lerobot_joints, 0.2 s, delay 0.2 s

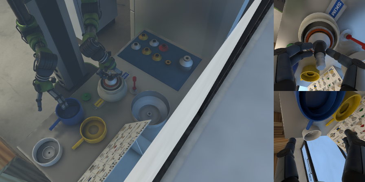R joints 21 -15 127 -37 -100 -46, 397 -436 943, 54 -36 -76, 80 51 32, 126, tips 0 -75 146, 12 74 147, -12 74 147. L joints -47 19 86 -40 -90 -111, 491 -110 904, 3 0 -100, 89 45 3, 31, tips 0 25 130, 12 -24 131, -12 -23 131. Torso joints 677. Base. Camera 1004 -580 1844, -31 44 -85, 81 58 1
{"right_j1.pos": 21.4, "right_j2.pos": -15.3, "right_j3.pos": 126.8, "right_j4.pos": -37.2, "right_j5.pos": -99.9, "right_j6.pos": -45.9, "right_grip.pos": 100, "right_thumb_x.pos": 0.0, "right_thumb_y.pos": -74.9, "right_thumb_z.pos": 145.6, "right_index_x.pos": 11.5, "right_index_y.pos": 73.7, "right_index_z.pos": 146.7, "right_middle_x.pos": -11.5, "right_middle_y.pos": 73.7, "right_middle_z.pos": 146.7, "left_j1.pos": -46.9, "left_j2.pos": 18.6, "left_j3.pos": 86.1, "left_j4.pos": -39.5, "left_j5.pos": -90.1, "left_j6.pos": -111.1, "left_grip.pos": 25, "left_thumb_x.pos": 0.0, "left_thumb_y.pos": 24.5, "left_thumb_z.pos": 129.8, "left_index_x.pos": 11.5, "left_index_y.pos": -23.7, "left_index_z.pos": 130.9, "left_middle_x.pos": -11.5, "left_middle_y.pos": -23.3, "left_middle_z.pos": 131.0, "t1.pos": 676.9, "forward.pos": 0.0, "left.pos": 0.0, "turn_left.pos": 0.0}

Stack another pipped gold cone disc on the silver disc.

{"right_j1.pos": 21.3, "right_j2.pos": -15.3, "right_j3.pos": 126.8, "right_j4.pos": -37.3, "right_j5.pos": -100.0, "right_j6.pos": -45.9, "right_grip.pos": 100, "right_thumb_x.pos": 0.0, "right_thumb_y.pos": -74.8, "right_thumb_z.pos": 145.6, "right_index_x.pos": 11.5, "right_index_y.pos": 73.6, "right_index_z.pos": 146.8, "right_middle_x.pos": -11.5, "right_middle_y.pos": 73.6, "right_middle_z.pos": 146.8, "left_j1.pos": -44.7, "left_j2.pos": 18.4, "left_j3.pos": 98.6, "left_j4.pos": -39.4, "left_j5.pos": -98.3, "left_j6.pos": -120.5, "left_grip.pos": 28, "left_thumb_x.pos": 0.0, "left_thumb_y.pos": 27.4, "left_thumb_z.pos": 129.8, "left_index_x.pos": 11.5, "left_index_y.pos": -25.6, "left_index_z.pos": 130.9, "left_middle_x.pos": -11.5, "left_middle_y.pos": -26.2, "left_middle_z.pos": 131.0, "t1.pos": 676.9, "forward.pos": 0.0, "left.pos": -0.1, "turn_left.pos": 0.0}
